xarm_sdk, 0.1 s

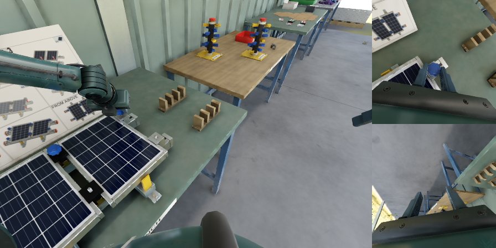R 438 -351 261, 51 0 -86, -2 100 -1, 60. L 548 316 131, 54 16 -83, 26 -97 -2, 30. Base. Head 8 43. Camera 111 12 507, 72 11 -68, 15 -99 0
right.set_servo_cartesian([438.3, -351.1, 261.4, -179.1, 30.7, -178.5])
right.set_gripper_position(462)
left.set_servo_cartesian([547.8, 315.7, 131.0, -178.9, -34.4, 14.4])
left.set_gripper_position(229)
base.move(0.0, 0.0, 0.0)
head.move(8.5, 42.9)

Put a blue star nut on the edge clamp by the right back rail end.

right.set_servo_cartesian([438.5, -351.0, 261.5, -179.1, 30.7, -178.5])
left.set_servo_cartesian([548.9, 315.4, 130.0, -178.9, -34.4, 14.4])
left.set_gripper_position(337)
base.move(-0.2, 0.1, 0.0)
